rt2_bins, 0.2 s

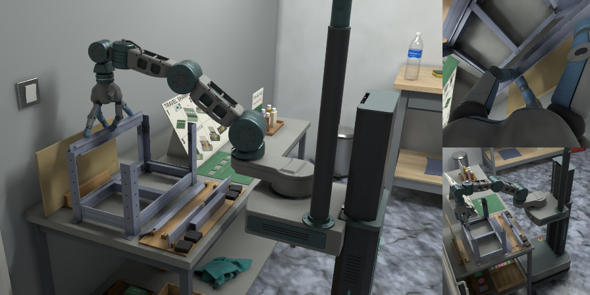R 703 82 261, -2 0 -100, 100 1 -2, 0, tips 0 -7 157, 121 0 140, 0 8 157, -124 0 138. Base. Camera -262 1275 791, 38 -84 -38, -91 -42 1

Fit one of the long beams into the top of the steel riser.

0 132 128 121 129 130 128 255 128 128 128 128 128 128 128 128 128 128 128 128 128 128 128
